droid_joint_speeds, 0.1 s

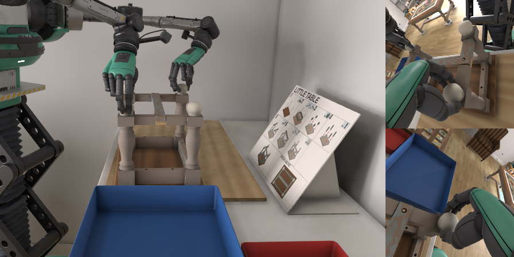R joints 108 20 -112 95 84 -104 149, 476 -108 248, 1 1 -100, 19 -98 -1, 31, tips 13 24 124, 24 68 125, 7 72 126, -10 43 56, -22 42 51. L joints 92 38 -93 56 128 -96 -104, 526 225 248, 0 -1 -100, 53 85 -1, 31, tips 16 -23 124, 25 -69 126, 5 -68 124, -10 -43 56, -22 -42 51. Torso joints 324. Base. Camera 855 -971 459, -22 94 -27, 97 24 4

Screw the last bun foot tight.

[0.00, 0.02, -0.01, 0.04, -0.05, 0.04, -0.06, 0.69, -0.035, -0.077, 0.015, 0.010, 0.036, 0.006, 0.005, 0.045, 0.010, 0.000, 0.000, 0.000, 0.000, 0.000, 0.000, 0.00, 0.03, 0.01, 0.02, 0.01, 0.04, 0.07, 0.69, 0.020, 0.082, 0.020, 0.004, -0.049, 0.010, 0.000, -0.036, 0.010, 0.000, 0.000, 0.000, 0.000, 0.000, 0.000, 0.000, 0.000, 0.000, 0.00]
